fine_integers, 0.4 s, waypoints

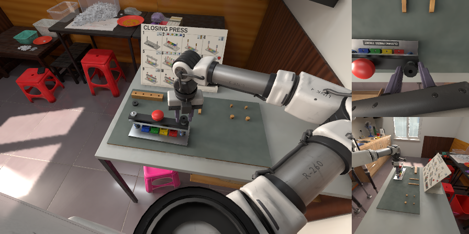R 617 104 931, 0 0 -100, 35 -94 0, 35. Base. Camera 242 22 1414, 60 18 -78, 29 -96 0
61691,10397,93065,-30874,-5639,27,3530,0,0,0

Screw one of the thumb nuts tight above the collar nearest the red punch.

61691,10397,92865,-25181,-18761,40,3530,-2,7,-1
